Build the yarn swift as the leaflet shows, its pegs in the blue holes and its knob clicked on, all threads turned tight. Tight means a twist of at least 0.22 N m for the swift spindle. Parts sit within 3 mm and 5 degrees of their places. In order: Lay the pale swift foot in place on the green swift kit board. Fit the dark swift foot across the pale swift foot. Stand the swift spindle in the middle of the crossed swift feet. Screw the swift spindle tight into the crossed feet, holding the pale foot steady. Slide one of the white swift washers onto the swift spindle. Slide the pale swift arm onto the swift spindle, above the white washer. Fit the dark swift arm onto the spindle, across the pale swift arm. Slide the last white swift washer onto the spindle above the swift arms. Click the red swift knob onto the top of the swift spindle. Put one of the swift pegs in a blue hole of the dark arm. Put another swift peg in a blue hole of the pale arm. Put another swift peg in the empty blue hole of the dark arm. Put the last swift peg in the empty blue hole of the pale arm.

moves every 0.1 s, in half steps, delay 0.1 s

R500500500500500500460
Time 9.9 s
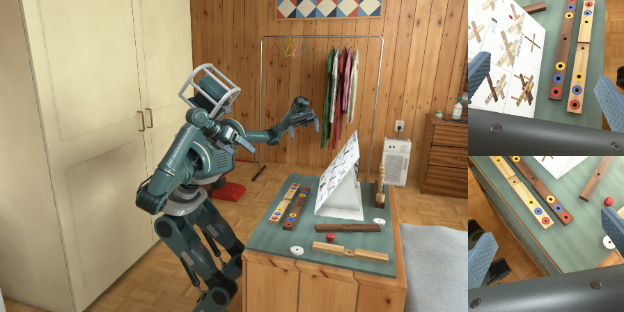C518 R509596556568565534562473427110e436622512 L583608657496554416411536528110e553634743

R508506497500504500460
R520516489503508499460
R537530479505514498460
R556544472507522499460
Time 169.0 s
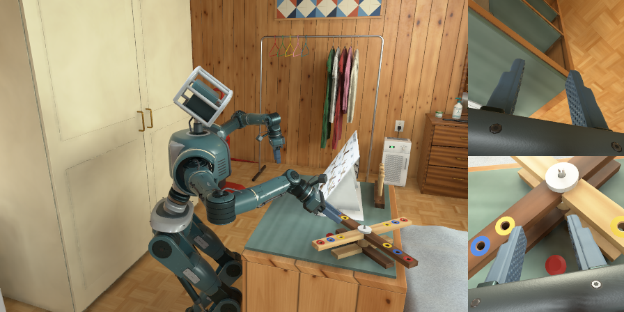C518 R590654531581558492490500400044e490618486 L555649682513599504487498599044e507608741

R483538508
R492520503500498500500
hold
hold
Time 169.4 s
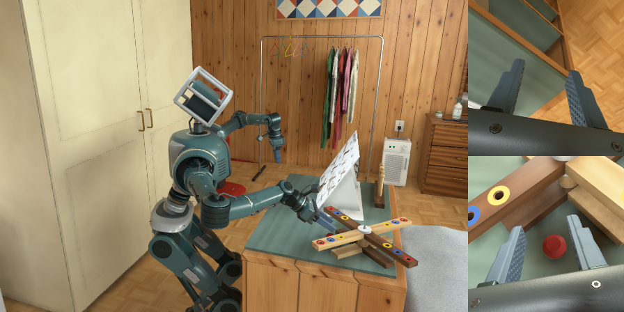C518 R588657532582557493492500400044e488620485 L555649682513599504487498599044e507608741

R500500500
R500502500
R504512500
R508524497
R511534496
R511538496
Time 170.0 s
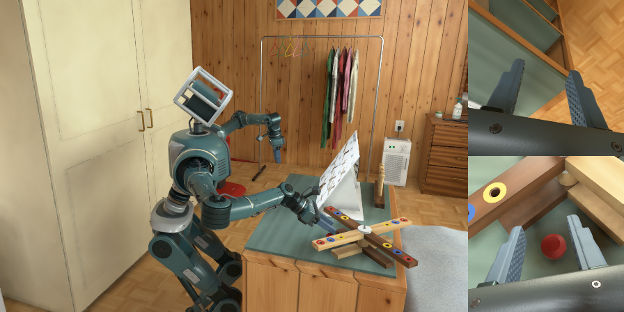C518 R589661531582558493492500400044e489621485 L555649682513599504487498599044e507608741

R508534497
R504526500
R502520501
R500518500
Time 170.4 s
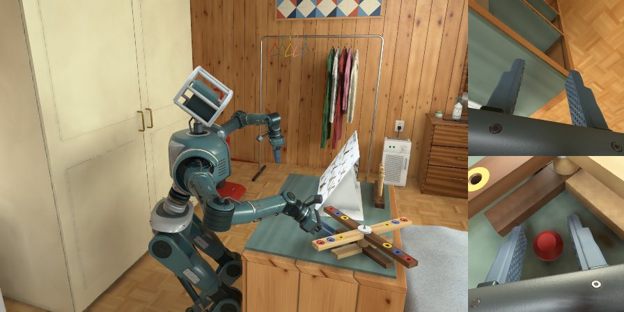C518 R591667531582558493492500400044e491623486 L555649682513599504487498599044e507608741

R498512499
hold
R500500500
hold
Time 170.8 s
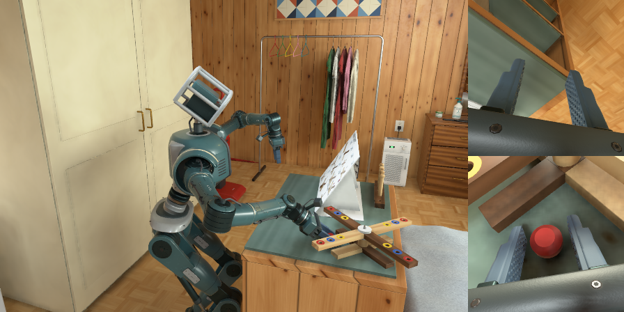C518 R591669531581558493492500400044e491623486 L555649682513599504487498599044e507608741

R500498500500500500460
R500500500500500500460
R500500500500500500460
hold
hold
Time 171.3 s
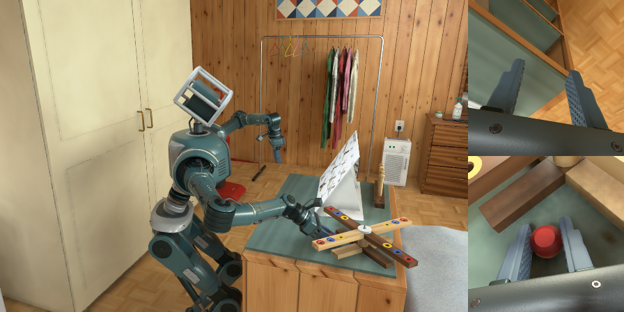C518 R591669531581558493492500400029e491623486 L555649682513599504487498599044e507608741

hold
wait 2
R500484500
R501464498
R498446490501502498500
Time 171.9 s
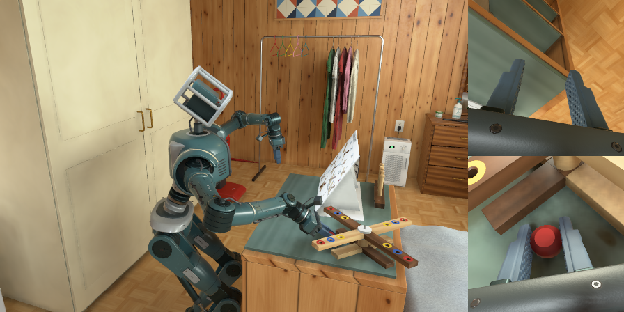C518 R591666531581558493492500400028e490622486 L555649682513599504487498599044e507608741

R500434485501506498500
R512428481499510497500e504478500
R528422481499512497500e521476507 Le501496498
R547422477498514499500e541478516
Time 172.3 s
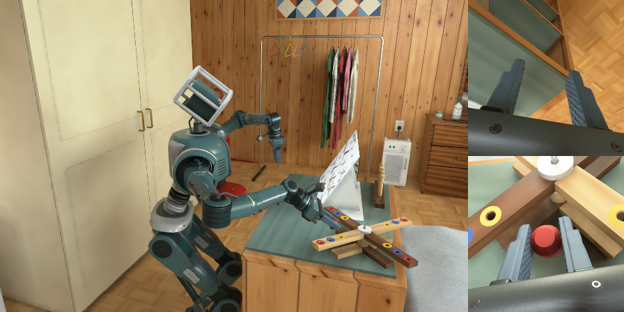C518 R594650527582556488485500401028e491618486 L555649682513599504487498599044e507608741

R565426471499518502500e558476523
R576442465499522502500
R577464463500522500500
R563496470501518498500
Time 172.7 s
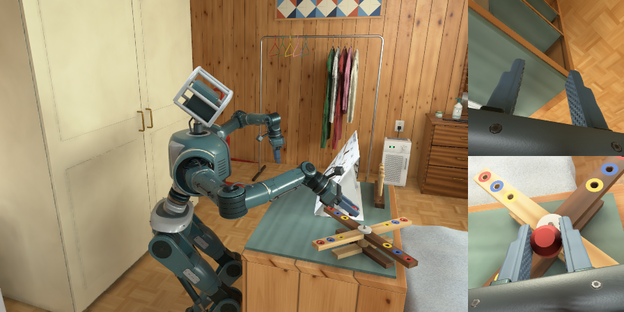C518 R611637519578557475469500405028e504614492 L555649682513599504487498599044e507608741

R543522481501514498500
R522536490500508500500
R508534497
R501520498
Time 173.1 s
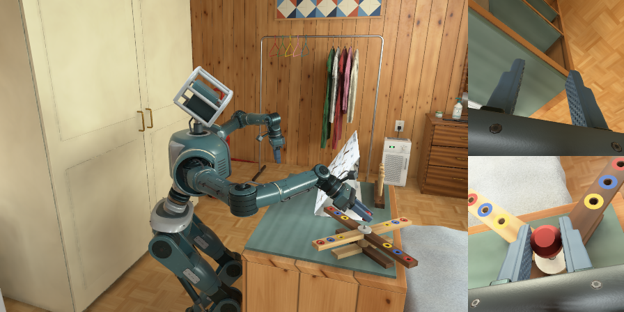C518 R615644517577557471464500407028e509616495 L555649682513599504487498599044e507608741

R500506500
hold
hold
R499508502
R500516504501500503500
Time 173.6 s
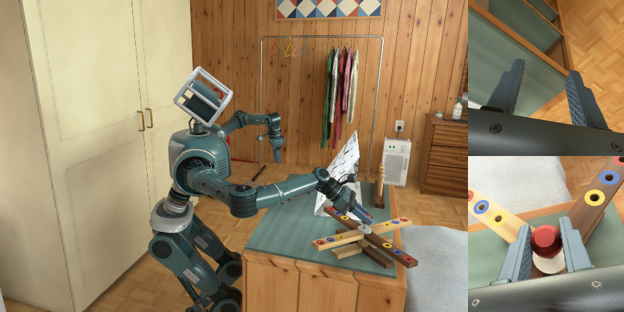C518 R615645518577557471464500407028e509616495 L555649682513599504487498599044e507608741

R500518504
R501514503
R499510502
R500508500
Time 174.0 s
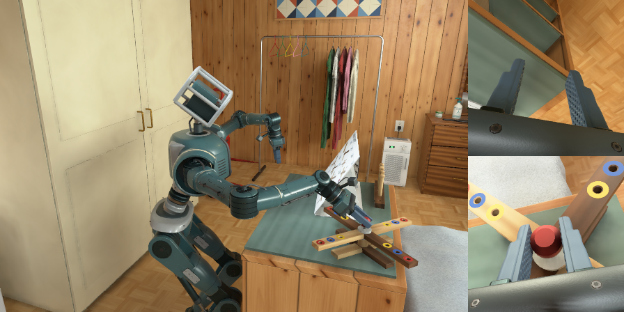C518 R615648518576558471464500407028e510617495 L555649682513599504487498599044e507608741

R500506500
hold
hold
R500512500
R500516500
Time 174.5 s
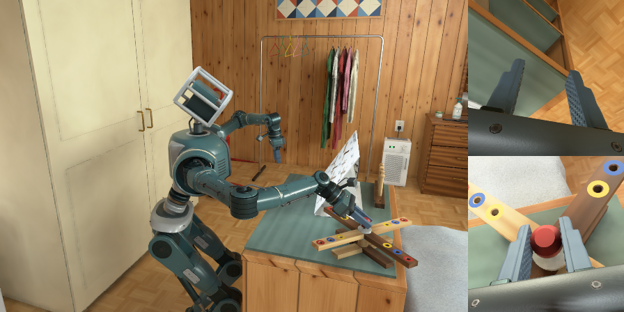C518 R615648518576558471464500407028e510618495 L555649682513599504487498599044e507608741

R500514500
R500518500
R500522500
R500524500
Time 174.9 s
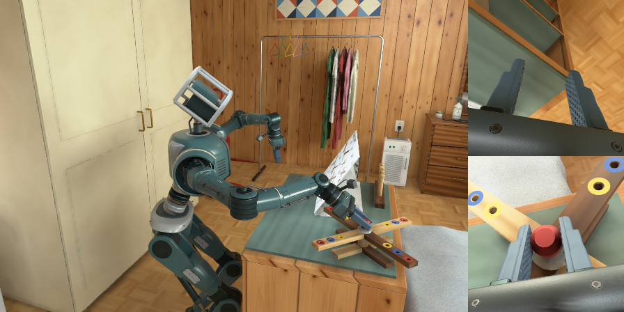C518 R615650518577557471464500407028e509618495 L555649682513599504487498599044e507608741

R499518502
R497508501
R499500502
R499492502
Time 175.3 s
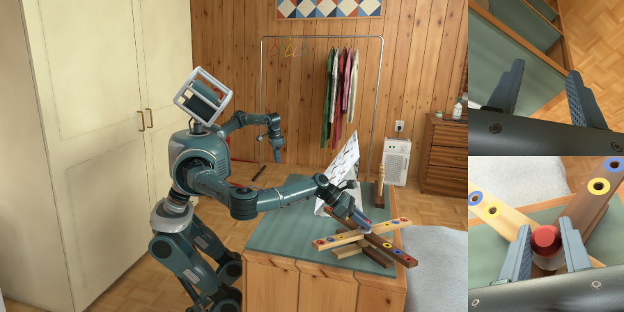C518 R615650518577557471464500407028e509618495 L555649682513599504487498599044e507608741

R499490502
R500490500
hold
hold
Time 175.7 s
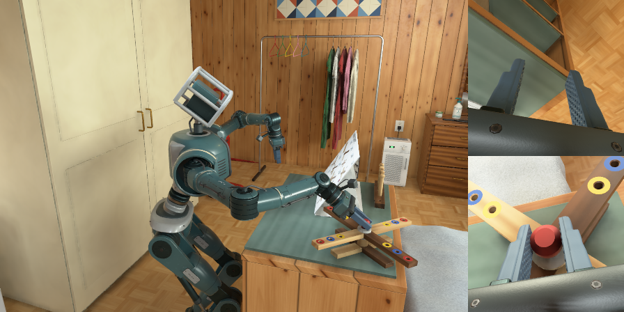C518 R615649518576559471464500407028e510618495 L555649682513599504487498599044e507608741

hold
hold
R499500502
R499506502
hold
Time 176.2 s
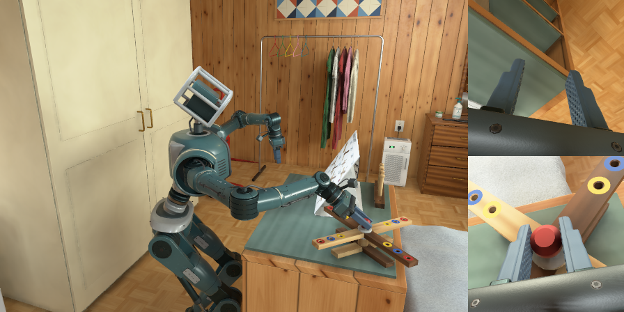C518 R616650518576558471464500407028e510618495 L555649682513599504487498599044e507608741

hold
R498500499500500500513
hold
hold
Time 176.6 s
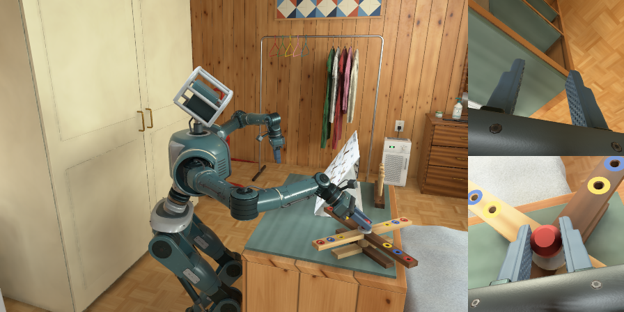C518 R615649518576558471464501407037e509618495 L555649682513599504487498599044e507608741

hold
R500502500
hold
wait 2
R497486501e498488499 L494498504497496501481
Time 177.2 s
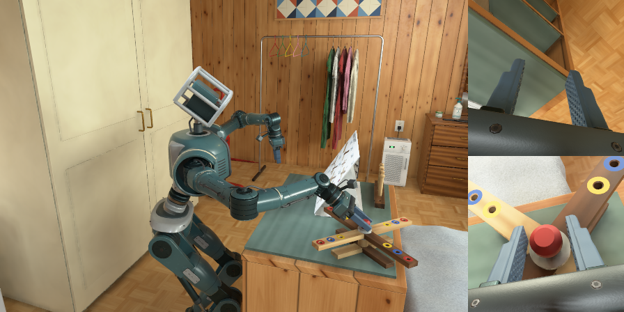C518 R615650518576558471464500407041e510618495 L555649682513599504487498599044e507608741

R495470502 L488496508493488501500
R486456503500498500500 L478494515488482502500
R475456502500496500500 L472494519484476502500
R454464502500492500500 L467492521481470503500
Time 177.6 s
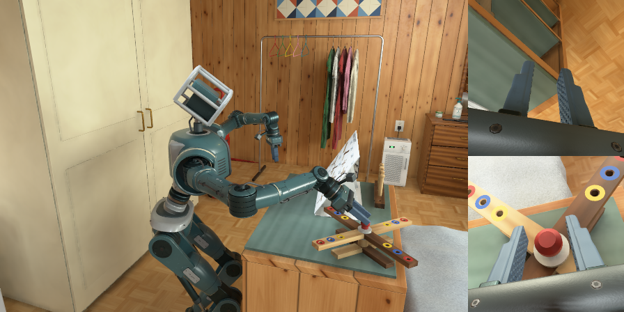C518 R612641519577558472466500406041e507615493 L551648685512599498474506596025e500609745

R432476501500486500500 L466490523479468504500
R417482501500482500500 L466488524479468504500
R405484503500480500500 L464488524481468503500
R401484503500478500500 L466490524481468503500
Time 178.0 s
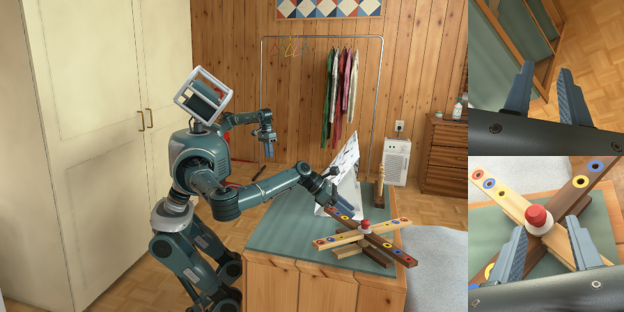C518 R594637519580558482478500402041e490615485 L543646690512598485451519585025e486613750

R401484503502478501500 L466490524479470504500
R403484502502478501500 L467490525479470504500
R403484502500478500500 L468488523481468503500
R410486503500480500500e397520501 L469490521483470504500
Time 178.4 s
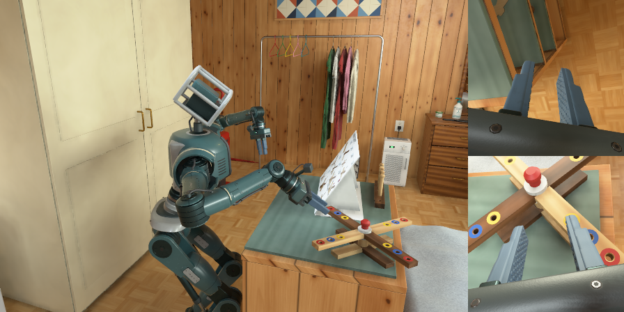C518 R573633519582557495494500400041e466617482 L536643695515595473432530567025e471618752

R423488502500482500500 L472492519483474504500
R445490502502486501500 L480494515488480503500
R464492502502492501500e461514509 L487494510493488501500
R483498499500496500500
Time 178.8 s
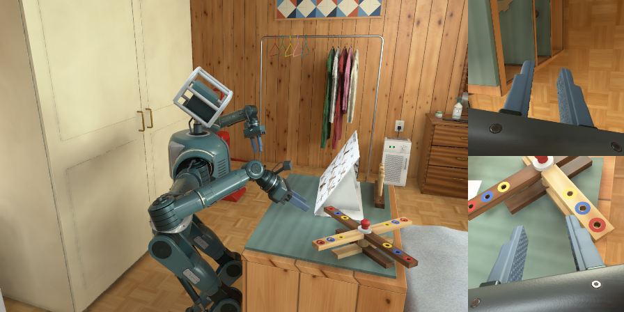C518 R559631519582557503504500400041e451621483 L531642698518593467422534552025e462622751

R496500500 L499500502
L500502500500500500500
hold
L500500500
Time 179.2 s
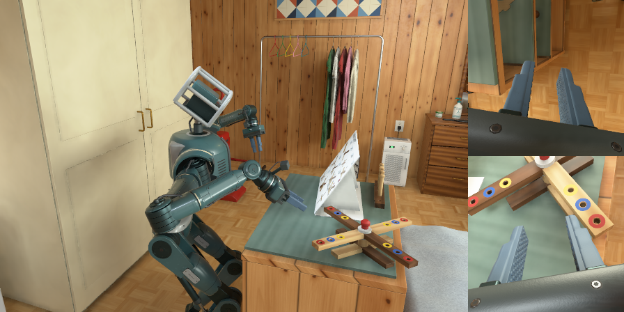C518 R559631519582557504505500400041e450622483 L531642698519592467422535552025e461622751

B500502495
B499505486
B499509475
B498513466
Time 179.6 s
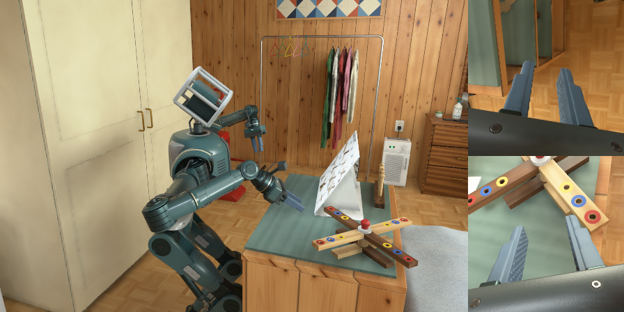C518 R555631517582557501501500400041e445621486 L534642697517592466424534555025e467622753

B498517457
B498520449
R500500500 B498522441
B497525435
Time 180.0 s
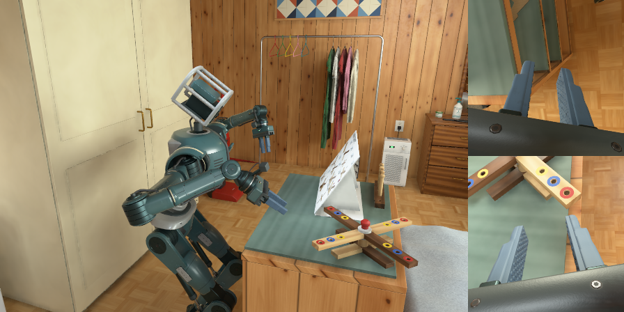C518 R538631512581557488486500401041e425621498 L545642693512592464433534566025e487622758

B497527430
B498528426
B498529423
B498530421
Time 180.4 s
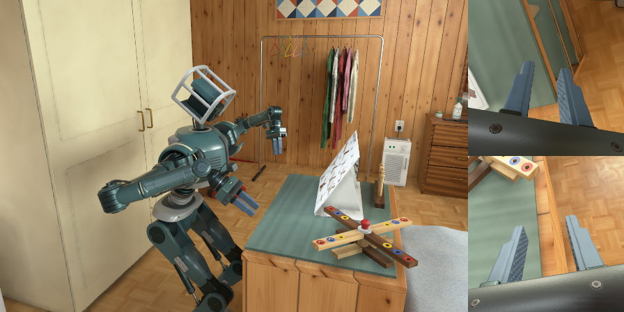C518 R508631508576557468461500408041e398622520 L561642682502592462452534581025e518622760

B497531421
B497530422
B498529425
B498527429
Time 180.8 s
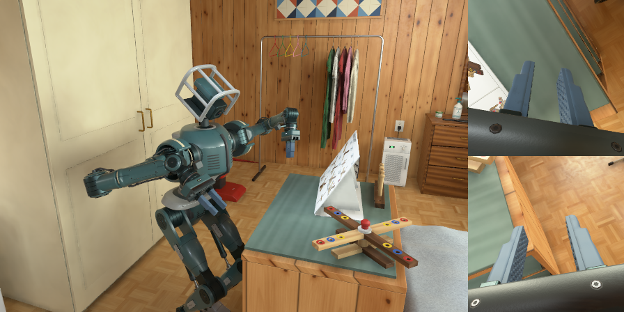C518 R485631511567557453443500418041e377622550 L572642671494592462470534589025e550622754

B498526433
B498523440
B498520446
B498517454
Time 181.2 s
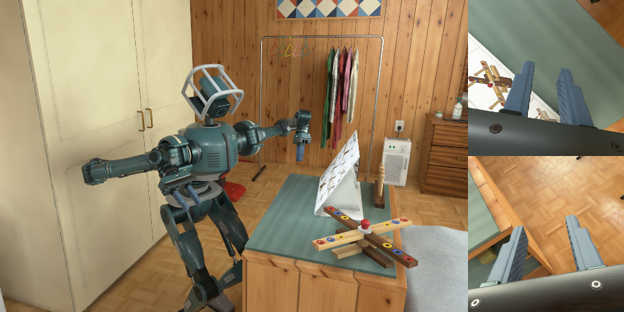C518 R462631519556557440427500432041e366622576 L581642657486592464489534593025e574622744

B498514463
B499511472
B499507481
B499503492
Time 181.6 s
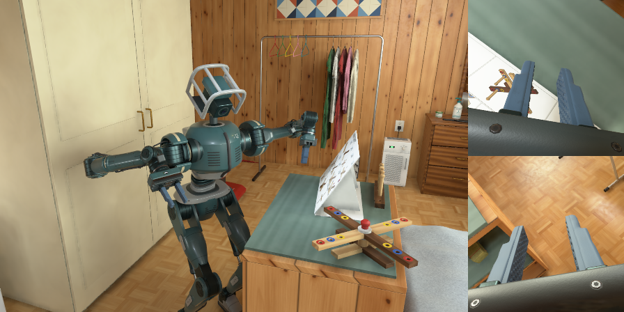C518 R455631523551557436422500437041e362622590 L583642651484592465496534594025e585622738

hold
hold
hold
hold
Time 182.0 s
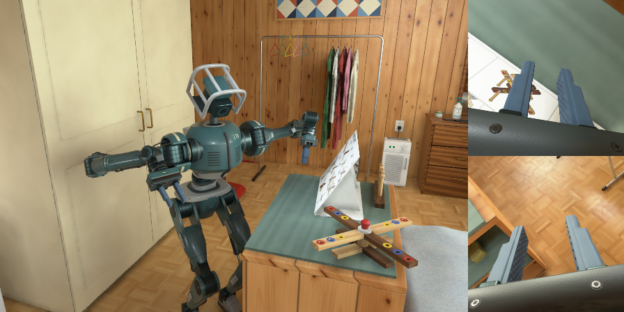C518 R454631523551557436422500438041e362621590 L583642651484592465496534594025e585622738

L502500516500494500500
L507500535499488502500
L513500560498480504500
L521502577498472506500
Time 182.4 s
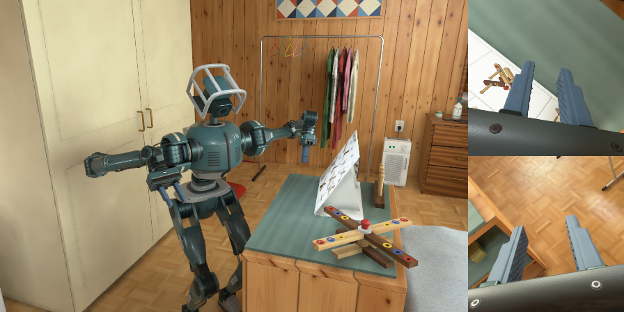C518 R454631523551557436422500437041e362621590 L585642661487592463485535592025e578625744

L535506587496468509500
L547508588493468512500e425534542
L558514582492468514500e436532531
L567518577492468514500e452522521
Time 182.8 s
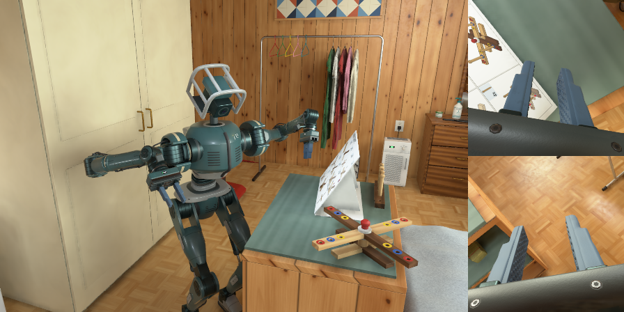C518 R454631523551557436422500437041e362621590 L594643678488589455462538585025e562633754

L574520571491468516500e468512513
L577518564491468516500e484506506
L578514551490470518500e505498498
L580508541490470518500e518494493
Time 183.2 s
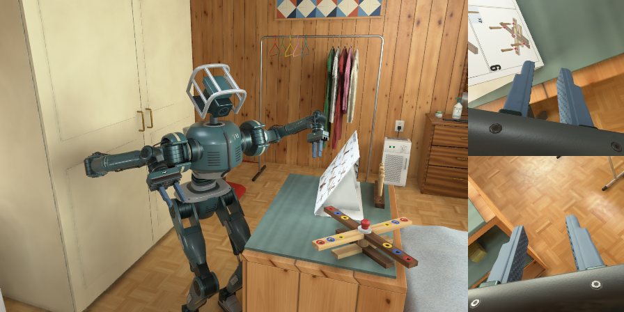C518 R454631523551557436422500438041e362622590 L612647693489582444436537567025e558634756

L580502526490470518500
L581496513488470517500
L583490499488470519500
L584484486489470519500
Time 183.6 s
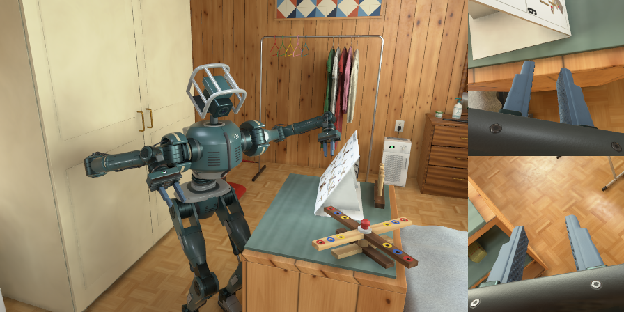C518 R454631523551557436422500437041e362621590 L628647697491576436420533550025e566631752

L583484475489470519500
L580488465488470519500e555484463
L578492455488470517500e552486461
L576496445488470517500e547482461
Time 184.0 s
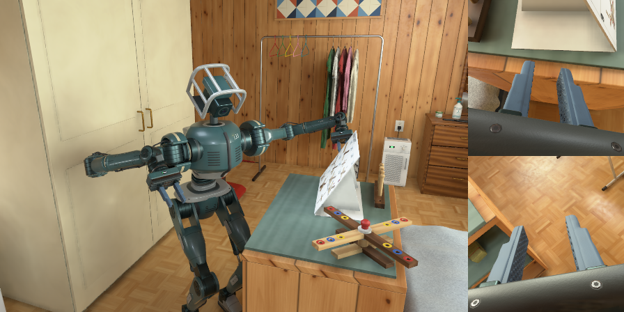C518 R454631523551557436422500438041e362621590 L646644691496569428407523528025e577627745

L573502436488470517500e546482459
L570510428488470517500
L566514417488468517500
L563520414488468517500
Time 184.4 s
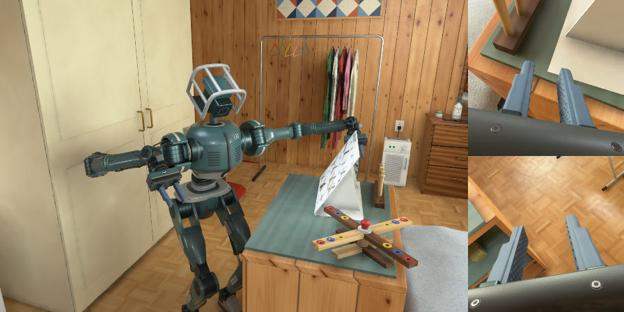C518 R454631523551557436422500438041e362621590 L661647676504563422401512504025e587623736

L558520416489472515500
L550518424490474513500
L538512442494480508500
L523508462496488505500
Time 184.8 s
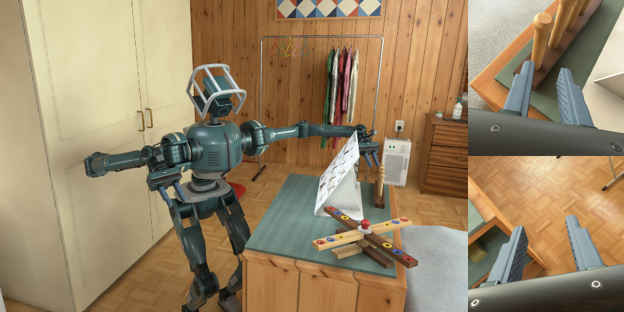C518 R454631523551557436422500438041e362621590 L673651660514558420401501484025e593619727

L511504479497494503500
hold
hold
hold
L502506486
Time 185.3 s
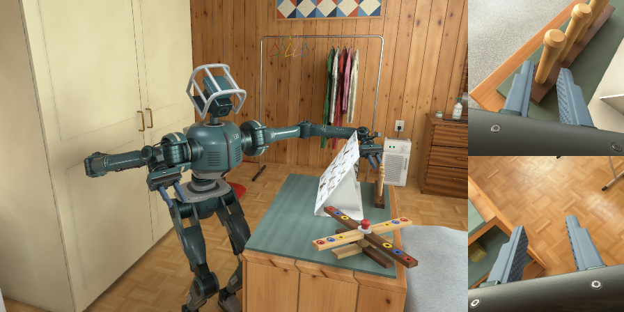C518 R454631523551557436422500438041e362621590 L674651659515557419402500482025e594619725

L504512471
L504514460502500501500
L504514460
L505512467
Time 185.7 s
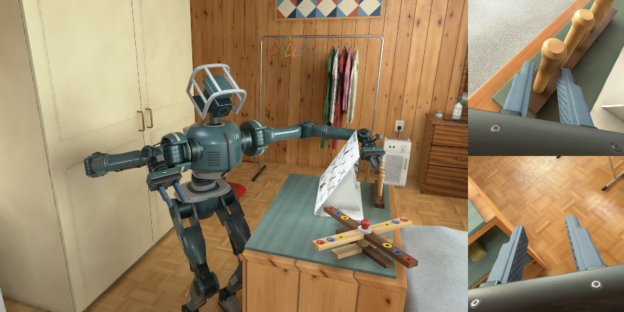C518 R454631523551557436422500438041e362621590 L675653652514558420402500482025e597618721

L503510477
L501504487
hold
hold
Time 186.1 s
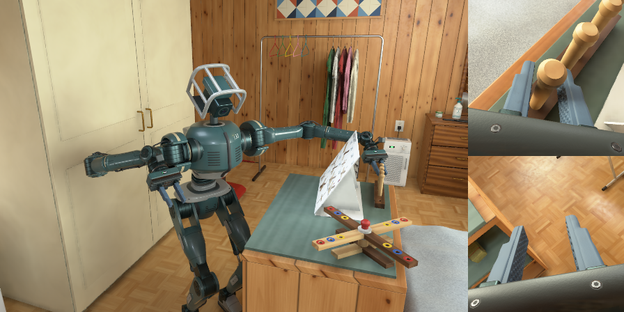C518 R454631523551557436422500438041e362621590 L676655648515558420402500482025e598618719

L500500500500500500475
hold
hold
hold
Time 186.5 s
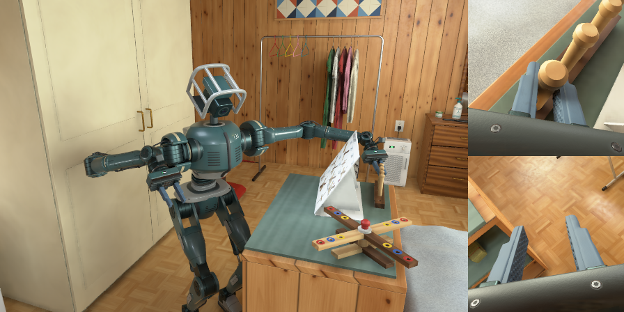C518 R454631523551557436422500438041e362621590 L676655648515558420402500482015e598618719

hold
hold
L500484500
L499470502
L500462504
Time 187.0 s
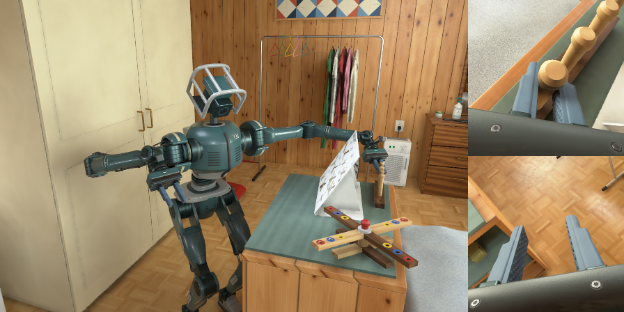C518 R454631523551557436422500438041e362621590 L676652648515558420402500482015e598618719

L503456512
L505454533501500498500
L509450554502502496500
L513444571500502496500
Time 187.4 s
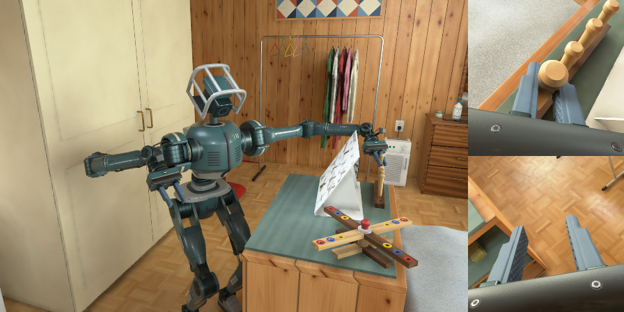C518 R454631523551557436422500438041e362621590 L677642655515558420402501483015e597617720

L513438577502502496500
L511426570502500496500
L507416551502496496500
L501408522503490497500
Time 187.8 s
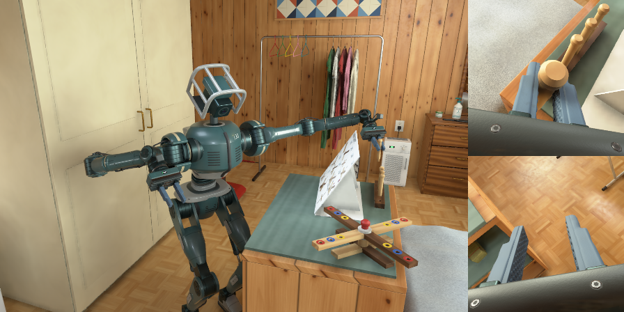C518 R454631523551557436422500438041e362621590 L679626670517558420402504482015e597614720

L496402494503484499500
L496402470502480501500
L497404457500476500500e500468489
L501408446498472499500
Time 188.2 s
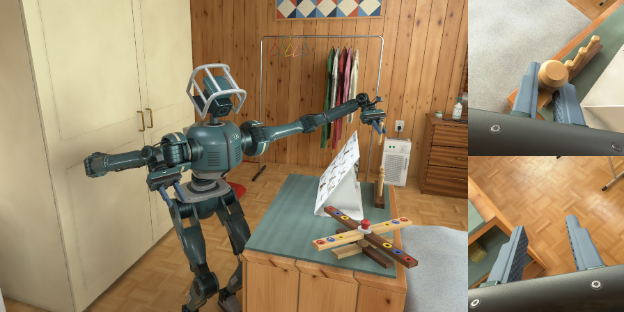C518 R454631523551557436422500438041e362621590 L678605665528560425405504468015e598608717

L510414441496468498500
L515432435496466498500
L513450429496464498500
L501478422496466500500
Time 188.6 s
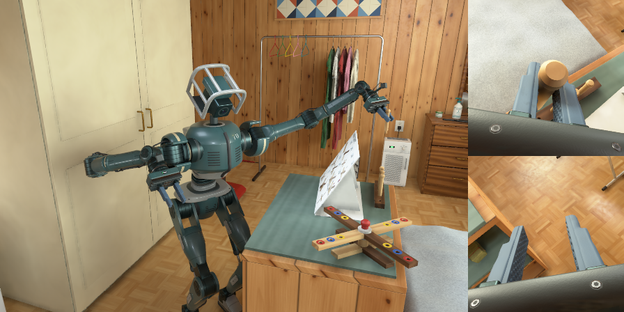C518 R454631523551557436422500438041e362621590 L681589651547558433417505445015e599601711

L489504415496470500500
L480520411497472503500
L473530410498474504500
L474530415497476503500
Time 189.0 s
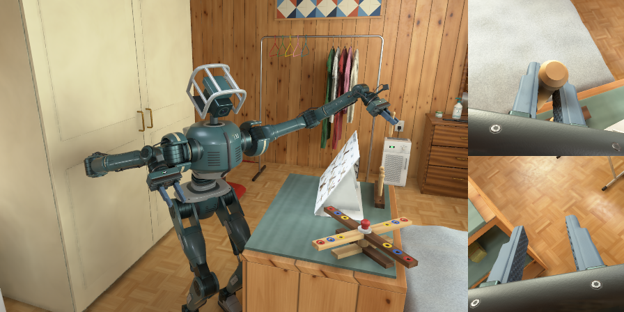C518 R454631523551557436422500438041e362621590 L676593629561557445432503427015e600601708

L478528425497480503500
L484520447498486504500
L488512467499490502500e501486483
L494506484
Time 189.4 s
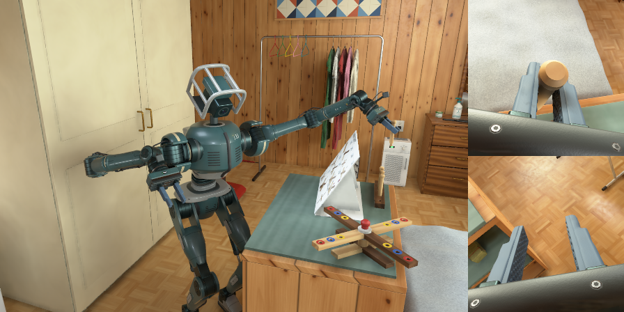C518 R454631523551557436422500438041e362621590 L674597619565558451440501420015e601598702

L498502495
hold
hold
hold
B504496496
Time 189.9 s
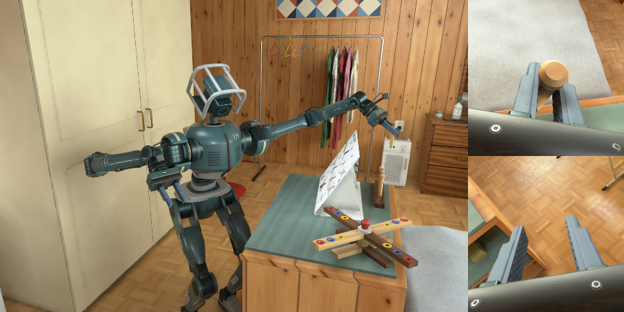C518 R454631523551557436422500438041e362621590 L673597618566557451440501420015e601598702

B509490488
B516483480
B522477473
B527472467
